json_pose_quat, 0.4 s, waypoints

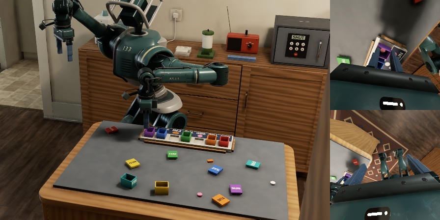R 415 31 296, 0 0 -100, 0 -100 0, 110. L 227 419 79, -1 1 -100, -54 -84 -1, 29. Base. Camera 1060 1808 905, -50 -75 -43, -84 54 3
{"right": {"position": [0.415, 0.031, 0.296], "rotation": [0.000, -1.000, 0.000, 0.000], "gripper": 0.110}, "left": {"position": [0.227, 0.419, 0.079], "rotation": [0.005, -0.959, 0.283, 0.008], "gripper": 0.029}, "base": [0.000, 0.000, 0.000]}

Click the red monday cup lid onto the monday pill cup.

{"right": {"position": [0.415, 0.032, 0.296]}, "left": {"position": [0.263, 0.376, 0.079], "rotation": [0.000, -0.995, -0.097, 0.006], "gripper": 0.060}}
